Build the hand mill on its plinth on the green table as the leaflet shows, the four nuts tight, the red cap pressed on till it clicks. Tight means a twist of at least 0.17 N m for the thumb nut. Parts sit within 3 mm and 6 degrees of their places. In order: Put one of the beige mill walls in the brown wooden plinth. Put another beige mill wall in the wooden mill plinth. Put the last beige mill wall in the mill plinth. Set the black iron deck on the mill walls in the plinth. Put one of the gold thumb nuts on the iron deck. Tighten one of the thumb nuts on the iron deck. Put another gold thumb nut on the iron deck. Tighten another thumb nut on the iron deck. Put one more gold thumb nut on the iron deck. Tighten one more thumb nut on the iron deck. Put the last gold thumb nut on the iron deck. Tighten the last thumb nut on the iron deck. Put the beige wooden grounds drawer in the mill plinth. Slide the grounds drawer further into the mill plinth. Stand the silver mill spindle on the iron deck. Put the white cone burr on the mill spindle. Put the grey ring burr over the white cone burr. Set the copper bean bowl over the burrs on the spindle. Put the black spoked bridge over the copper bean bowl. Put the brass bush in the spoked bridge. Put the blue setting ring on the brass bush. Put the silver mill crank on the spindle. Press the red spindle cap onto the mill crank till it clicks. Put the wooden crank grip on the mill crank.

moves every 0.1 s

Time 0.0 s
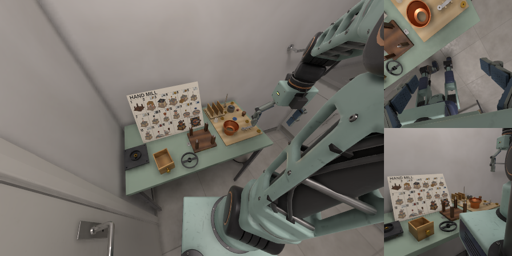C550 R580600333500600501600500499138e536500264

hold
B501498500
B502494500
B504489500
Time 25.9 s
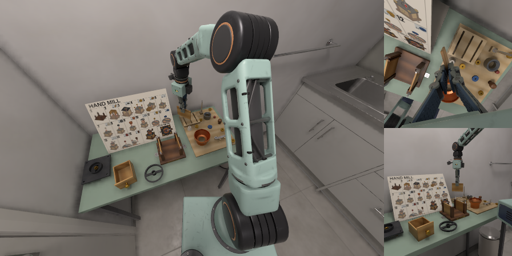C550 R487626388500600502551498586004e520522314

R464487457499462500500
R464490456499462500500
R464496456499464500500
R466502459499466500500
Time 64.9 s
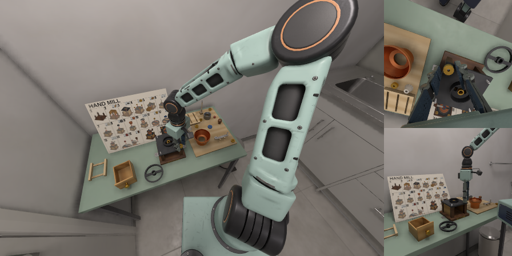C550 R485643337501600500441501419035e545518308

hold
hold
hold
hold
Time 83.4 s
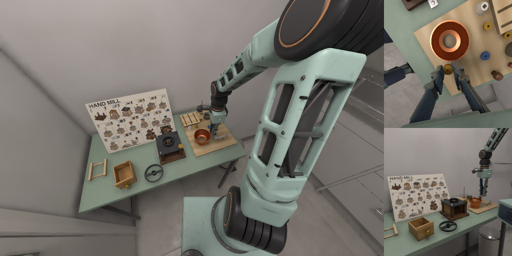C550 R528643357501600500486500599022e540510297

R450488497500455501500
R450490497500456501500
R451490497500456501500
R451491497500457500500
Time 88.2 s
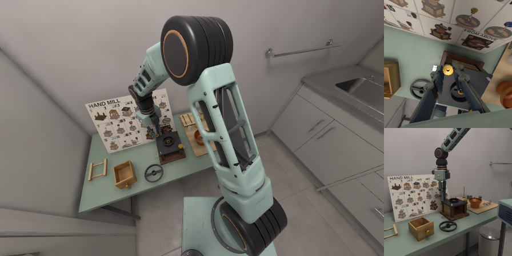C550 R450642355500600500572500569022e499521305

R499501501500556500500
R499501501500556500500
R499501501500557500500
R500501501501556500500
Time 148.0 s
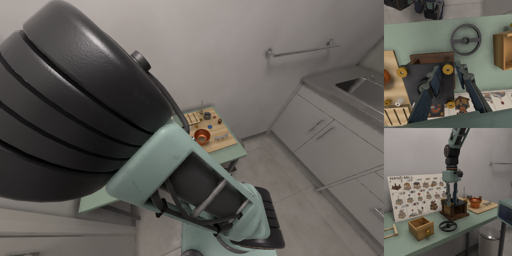C550 R458643329499600500413499451036e479516265

R500501500500493499500
R500500500500482500500
R500500500500468500500
R501500500500455500500
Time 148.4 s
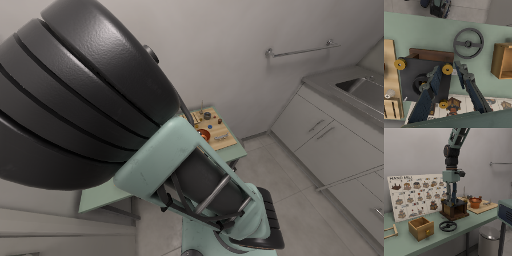C550 R458643329499600500428499431036e481515267

R501500501500447500500
R501500501500445500500
R500500500500444500500
R500500500500443500500
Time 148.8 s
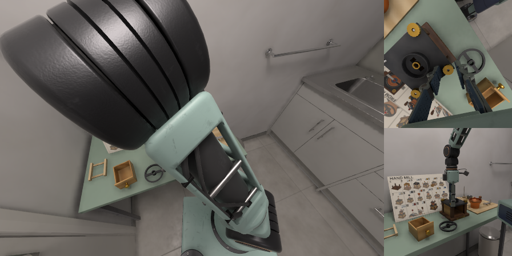C550 R459643329500600500502500400036e486513272

R500500501500444500500
R500500501500444500500
R499500501500445500500
R499499500499445500500
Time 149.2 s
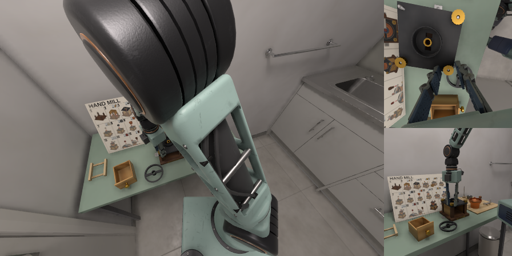C550 R459643329500600501568501427036e492511277

R500499500499444500500
R500500501500444500500e508498508
R500500500500444500500
R499500499500444500500
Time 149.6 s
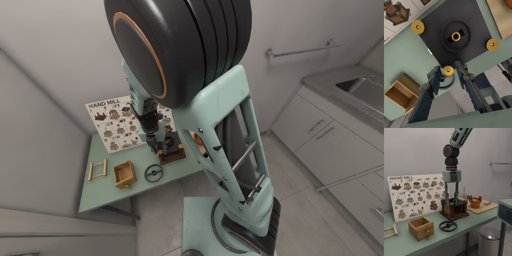C550 R458643329500600500599500512036e496511281

R499500500500444500500
R499500500500445500500
R500500500500444500500
R500500500500444500500
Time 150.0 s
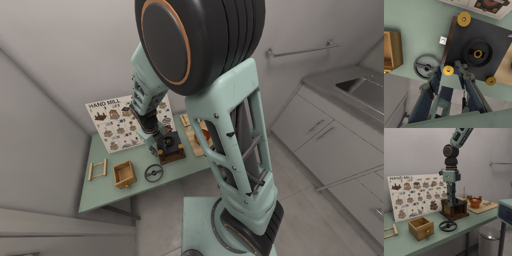C550 R458643329500600501557500582036e500510285

R500500500500444500500e506500507
R500500500500445500500
R500500499500444500500
R500500499500444500500
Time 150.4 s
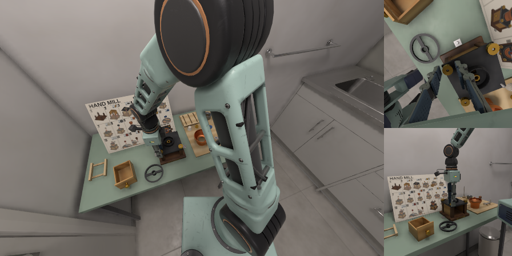C550 R458643329500600501477499597036e503510288

R500500499500444499500
R500500500500445499500
R500500500500444500500
R501501500499444500500
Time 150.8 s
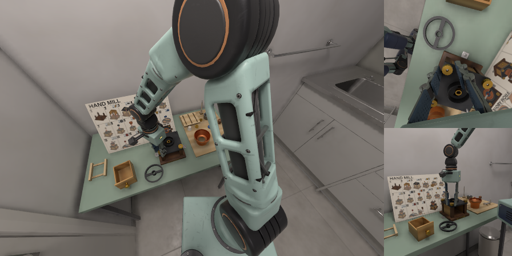C550 R458643329500600501412500548036e507511293

R501501499499445500500e509502508
R501500500500444500500
R500499500500450500500
R500500500500461500500
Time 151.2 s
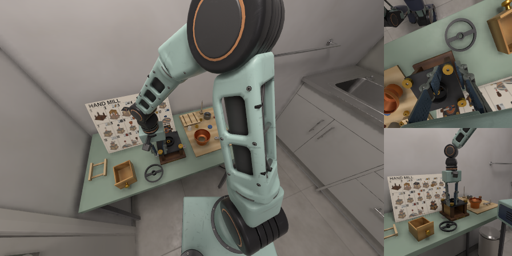C550 R459643329501600500404501470036e511512297

R500501500500475500500
hold
R501500500500498500464
hold
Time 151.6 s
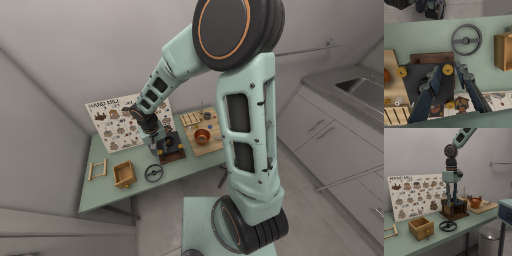C550 R459643329501600501414501450034e512512298

hold
hold
hold
hold
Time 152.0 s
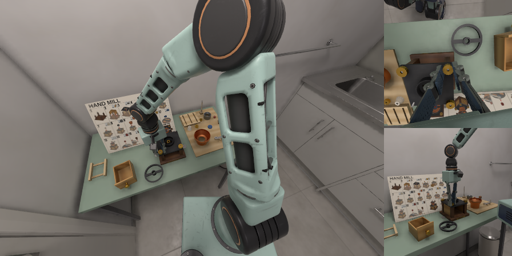C550 R459643329501600501414501450022e512512298

R500500500500506500500
R499500500500517500500
R499500500500532500500
R499500500500545501500
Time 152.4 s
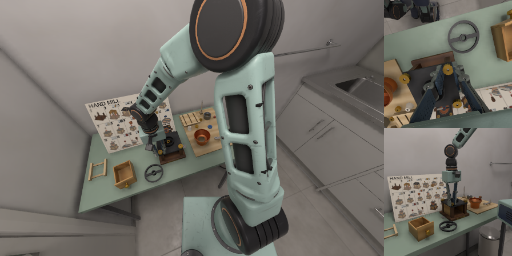C550 R459643329501600500406501466022e511512296

R499500500500552501500
R499500500500555500500
R499500500500556500500
R499500501500556500500
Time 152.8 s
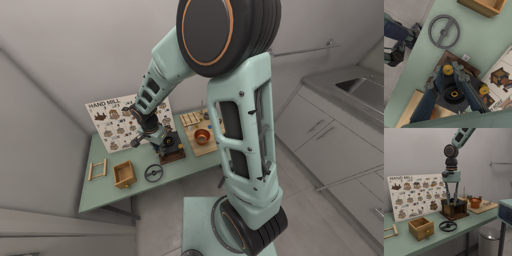C550 R458643329500600500414500551022e507511292

R499500501500556500500
R499500501500556500500
R499500501500555500500
R499500501500555500500e489499489
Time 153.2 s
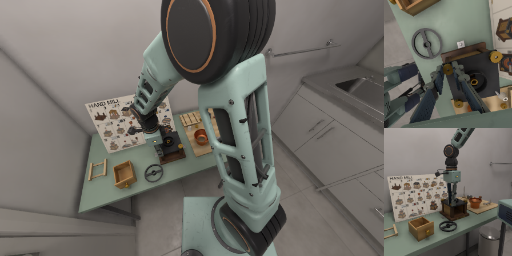C550 R458643329500600500470500595022e503510289

R499500501500556500500
R499500501500556500500
R499500502500556500500
R499500502500555500500
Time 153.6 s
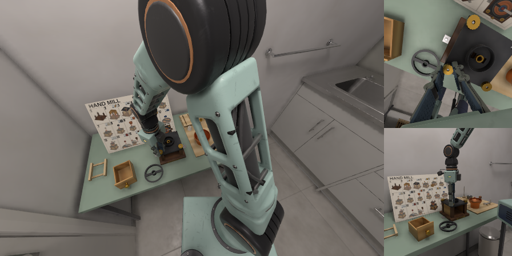C550 R458643329500600500559500581022e499510285

R499500502500555500500
R500500502500555500500
R500500501500555500500
R500500501501555500500
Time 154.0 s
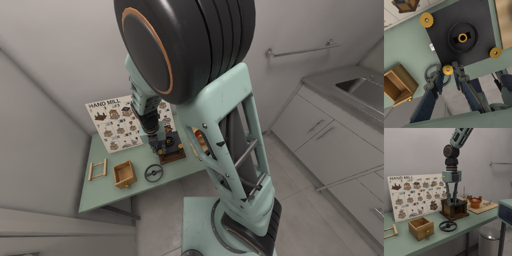C550 R458643329499600500599501511022e496511281

R500500501500555500500
R500500501500556500500
R500499501500556500500
R500499501500556499500e487503487
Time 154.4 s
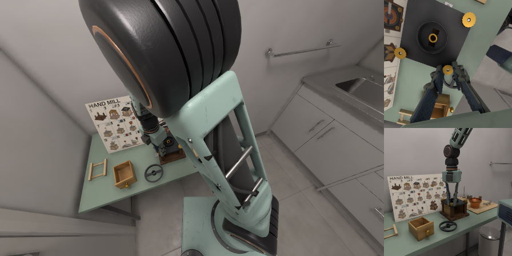C550 R458643329499600500581501442022e492511277

R500499501500555499500
R500499500500555499500
R500499500500555500500
R500499500500556500500
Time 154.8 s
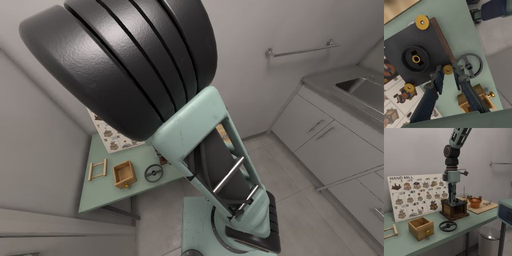C550 R459643329499600500502500400022e487513272

R500500500500556499500
R500500500500556499500
R500499500500549500500
R500499500500539500500e487506488
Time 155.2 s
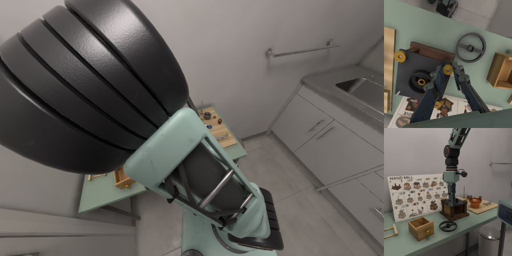C550 R459643329499600500436499423022e481515268

R500499500500525500500
R499499500500513499500
hold
R500499499
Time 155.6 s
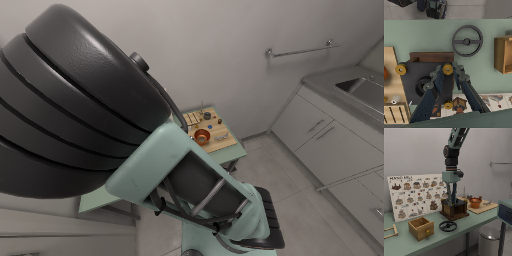C550 R458643329500600499416499446023e478517265

hold
hold
R500499499500501500513
hold
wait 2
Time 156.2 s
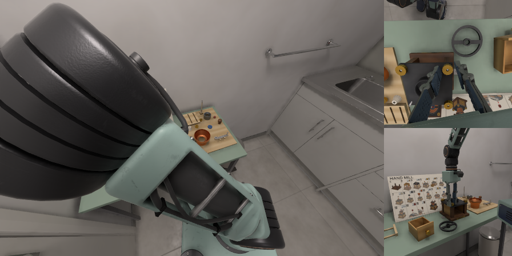C550 R458643329499600499415499447036e478517265

R501499501
R501492501500499500500
R502484504500496500500
R507477514500485500500
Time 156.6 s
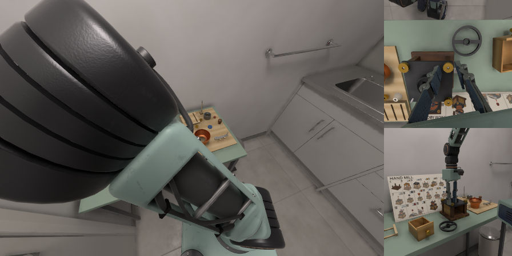C550 R459639329499600500417499444036e480515265

R513476525500473500497
R518482533500462500500
R521489537500456500500
R522496538500455500500
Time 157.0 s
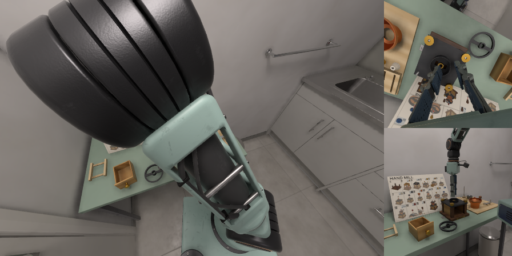C550 R465632340499600500448499415033e487513273

R523500539500454500500
R524504536500454500500
R524506535501454500500
R525507534501454500500
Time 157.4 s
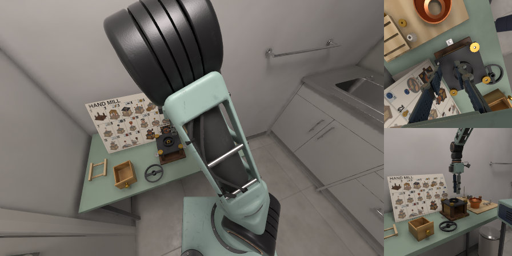C550 R476633358500600500522500403033e492515287

R526509534500454500500
R527511533500454500500
R528512533500453501500e514511529
R529514532501453501500
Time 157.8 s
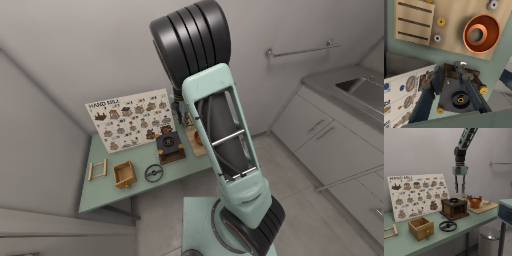C550 R488637372500600500579500439033e497519300

R530517531501454500500
R531520530501454500500
R530524528500455500500
R527528525500460500500
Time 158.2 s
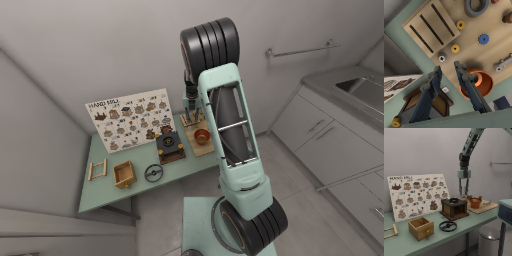C550 R501645385500600500600500503033e506526314

R523531520501467500500
R514527511501480500500
R505521504
R501511501501499500500
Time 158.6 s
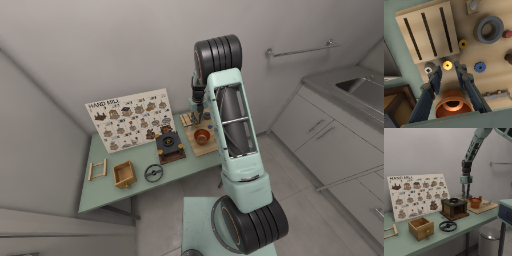C550 R508656390500600500594500535033e511533322

hold
hold
R499500499500500500500
hold
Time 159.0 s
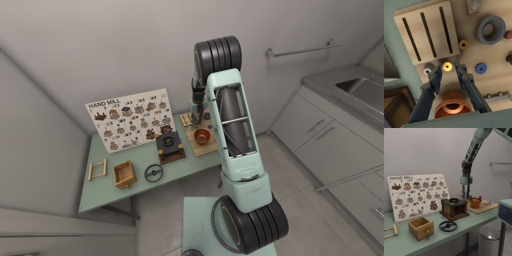C550 R508658391500600501594500535033e511533323

hold
R500501500
hold
hold
hold
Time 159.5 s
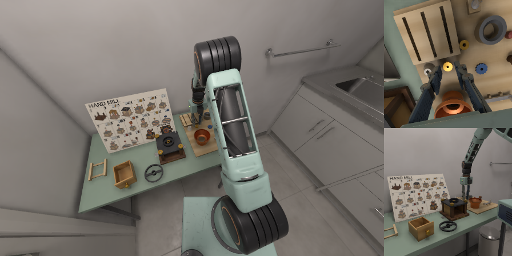C550 R508658390500600501594500535033e511533323

R500506500
R500511500
R499514500
R499513500
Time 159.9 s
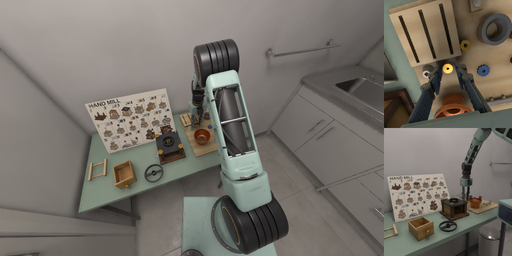C550 R508662390500600500594500535033e511535324

R500508500
hold
hold
R500500500500500500467
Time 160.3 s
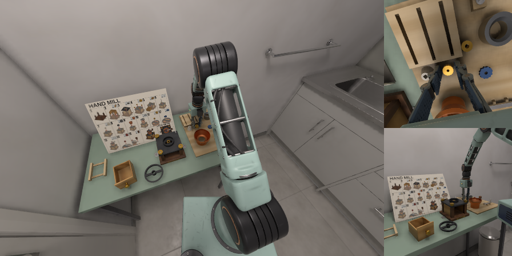C550 R508664391500600501594500535033e511536325

hold
hold
hold
hold
